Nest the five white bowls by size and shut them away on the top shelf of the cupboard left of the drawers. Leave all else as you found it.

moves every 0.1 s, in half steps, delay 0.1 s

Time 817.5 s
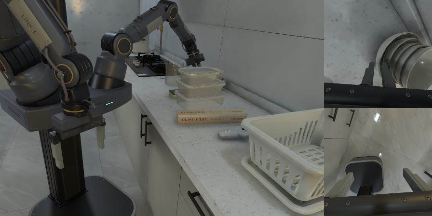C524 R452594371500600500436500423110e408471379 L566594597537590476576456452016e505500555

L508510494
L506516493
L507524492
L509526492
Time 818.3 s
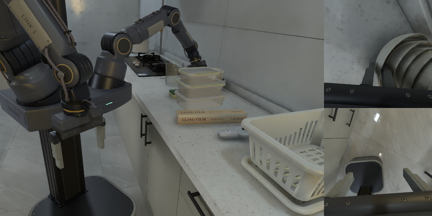C524 R452594371500600500436500423110e408471379 L570603594537590476576456452015e508507556

L503508497
L501504496
hold
hold
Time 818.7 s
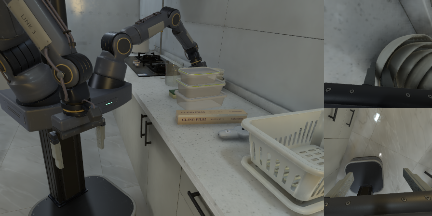C524 R452594371500600500436500423110e408471379 L570605594537590477576456452009e509508556

hold
hold
hold
R515486513497496495460 L501482496495502494500
R536472527495490490460 L501462496494502492500
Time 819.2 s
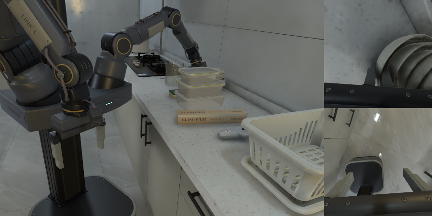C524 R452594371500600500436500423110e408471379 L570605594536590477576457452009e509508556

R557458541494486486460 L502438499
R567450549492484483460 L498422499495500490500
R574446553491482481460 L493402496
R580444556489480480463 L491392489496504493500
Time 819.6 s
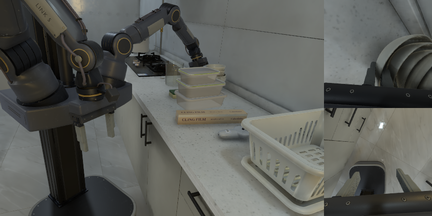C524 R463586380510599496444502417073e408467386 L571596593538589475575455452010e507503554

R581442557489480480500 L482392468497510495500
R578444556491480481500 L469402447497516497500
R579442558492480479500 L465402434495520494500
R577442558492480479500 L460406430495520494500
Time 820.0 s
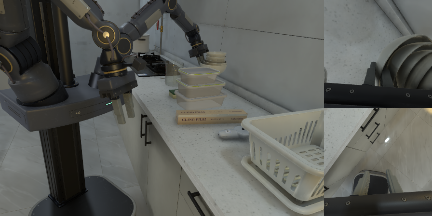C524 R481573392525596490457502410036e409463393 L567576587536589473572455446010e501488548

R580440561492480477500 L458406428495522496500
R578442560494480477500 L458410428495522496500
R580442561493480479500 L459414426495522496500
R579442558495480480500 L456418423495522496500
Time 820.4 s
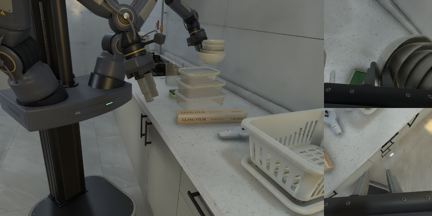C524 R499561406541591490472503404036e412462399 L559557572532589468562455436010e491473538

R580438561496480478500 L452424415495524496500
R576440560496482476500 L448436412495524496500
R578440562496480476500 L446446405495524496500
R578440562498480477500 L445456403492524498500
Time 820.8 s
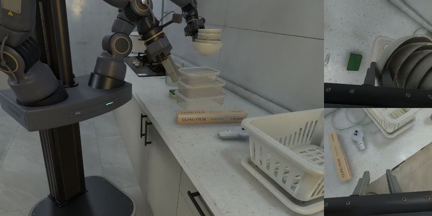C524 R517548419556583494486502401036e417463404 L549543554526589463550455426010e478463529

R576440560498480477500 L443470402492524498500
R577438564498480477500e539516509 L442480398492524498500
R576438561498480477500 L441492400494522498500
R575440559498480477500 L441502400494522498500
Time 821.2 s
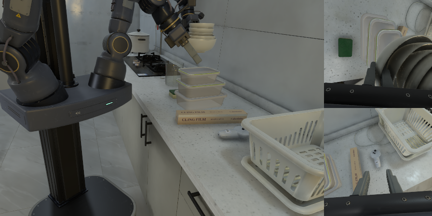C524 R534535433569572502501502400036e424465407 L538538533519589459536455418010e463457522

R562450551499484481500 L447506410492520498500
R547460539500488485500 L456506423492518498500
R524476519 L466504444494512500500
R505490506 L474502459494508500500
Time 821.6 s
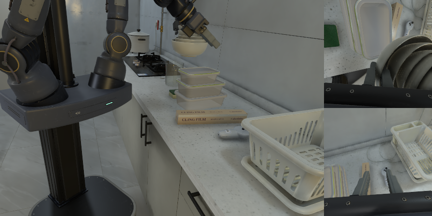C524 R548525444577563511514500401036e432469409 L528540514512589457523455414010e452455519

L484496477
R496500501 L492492491492502498500
hold
L498492501492500500500
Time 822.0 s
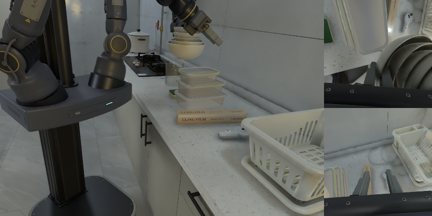C524 R549524445578562511514500401036e433469409 L524541508510589456520455413010e449455518

L498492499
L498492499492500498500
L496492499492500498500
hold
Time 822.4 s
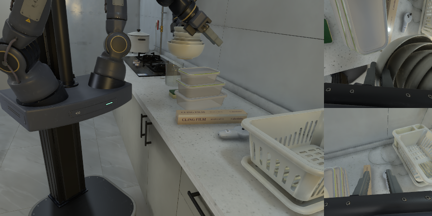C524 R549524445578562511514500401036e433470409 L525542509510589455520454414010e450455519

hold
hold
R494496498 L497492497492500498500
hold
R494496500
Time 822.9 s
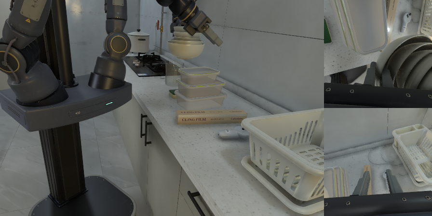C524 R549524445578562511514500401036e433469409 L525542508511588454520453414010e450455519

hold
hold
R496498499
B498499501
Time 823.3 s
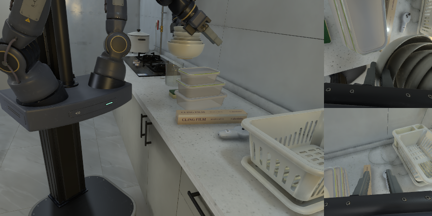C524 R549524445578562511514500401036e432469409 L525542508511588454520452414010e449455519

B491497503
B481495507
B470492510
B460488513
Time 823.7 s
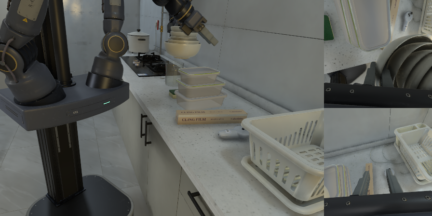C524 R545524449577562513516501401036e429469411 L519542512511588454521453415010e445455521

B453485516
B446484519
B442482521
B437481522
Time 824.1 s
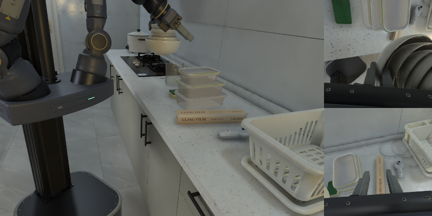C524 R525524464577562516521500402036e413469420 L496542526514588454525452416010e424455530

B436481522
B435480522
B437480522
B440481521
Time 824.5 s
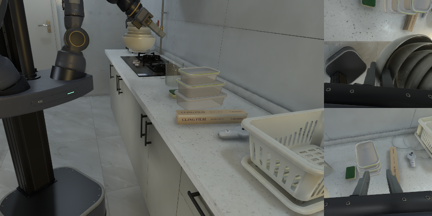C524 R498524483575562522527500404036e390469431 L466542543517588455531452418010e394455542

B447484519
B453486517
B459488514
B468491511
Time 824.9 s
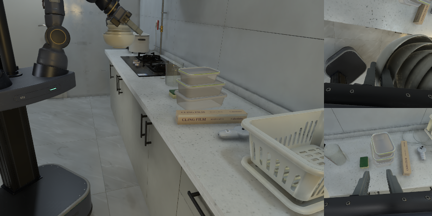C524 R476524497574562526532500405036e370469440 L440542555519588456535452420010e367455551

B479494507
B489497504
hold
L501492496
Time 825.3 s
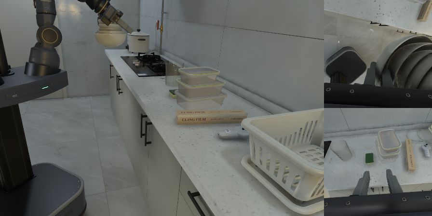C524 R467524502574562527534500406036e361469443 L430542559520588457537452420010e356455554

hold
hold
hold
hold
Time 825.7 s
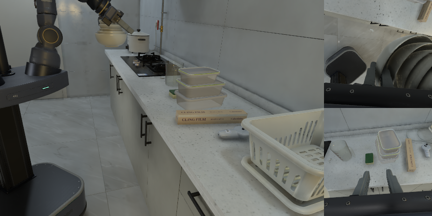C524 R468524502574562527534500406036e361469443 L431542559520588457537452420010e355455554

hold
L496492501
R496502499 L496496501
R496508499e502510501 L496502499e498510499
R496514499e500520500 L497510497e498520499
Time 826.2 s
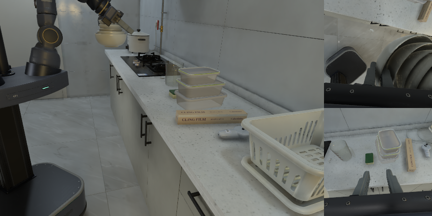C524 R468524502574562527534500406036e361469443 L431542559520588457537452420010e356455554

R496520499e500526500 L497514497e498526499
R496526499e502530501 L498520499e500530500
R496534499e502536501 L498526499e500534500
R496540499e502542501 L496532499e500540500
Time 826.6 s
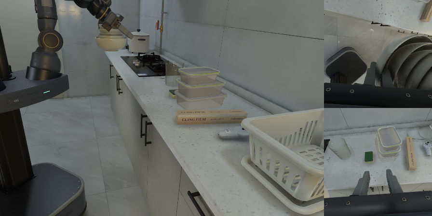C524 R468530501574562527534500406036e361474443 L431548559520588457537452420010e355461554

R496544499e502544501 L497538497e500542500
R496550499e503544503 L497544497e504544501
R496550499e503544503 L498544499e503542503
R496544499e502542501 L498538499e501542502
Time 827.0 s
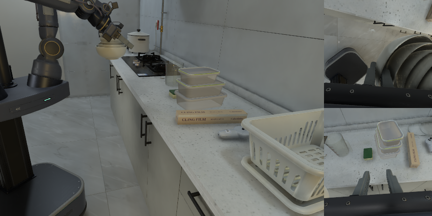C524 R468541502574562527534501406036e361484443 L431559559520588457537452420010e356470554

R496542499e502544501 L496534499e500542500
R496538499e502544501 L497532497e499542498
R498536499e502542501 L499530498e498542499
R499538498e502542501 L498532499e498542499
